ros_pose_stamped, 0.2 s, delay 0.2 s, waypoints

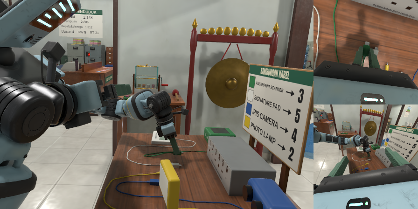R 475 -115 332, 19 98 -7, 93 -16 33, 110. L 622 302 54, 37 6 -93, 16 -99 0, 18. Camera 661 -599 428, -13 97 -21, 99 15 4
right_pose: {position: {x: 0.4752, y: -0.1155, z: 0.3318}, orientation: {x: -0.479, y: -0.553, z: -0.591, w: 0.340}}
right_gripper: {position: 0.1100}
left_pose: {position: {x: 0.6215, y: 0.3024, z: 0.0544}, orientation: {x: -0.978, y: -0.079, z: -0.190, w: 0.016}}
left_gripper: {position: 0.0178}

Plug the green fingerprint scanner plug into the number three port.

right_pose: {position: {x: 0.4753, y: -0.1156, z: 0.3317}, orientation: {x: -0.479, y: -0.553, z: -0.591, w: 0.340}}
left_pose: {position: {x: 0.6908, y: 0.2698, z: 0.0539}, orientation: {x: -0.979, y: -0.083, z: -0.188, w: 0.016}}
left_gripper: {position: 0.0004}
